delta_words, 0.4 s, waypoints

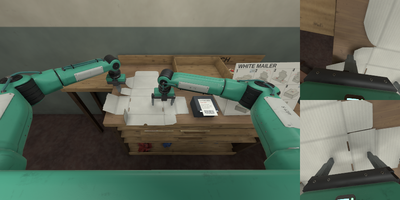R 80 576 446, 0 100 0, 100 0 0, 110. L -209 556 546, -1 100 0, 100 1 1, 0. Base. Head 0 50. Camera 591, 0 77 64, 100 0 0

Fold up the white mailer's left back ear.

R left 1 down 8 near 1 tipaway 0 open 1 L right 43 up 28 near 1 tipright 1 open 1 B500500500 E500500
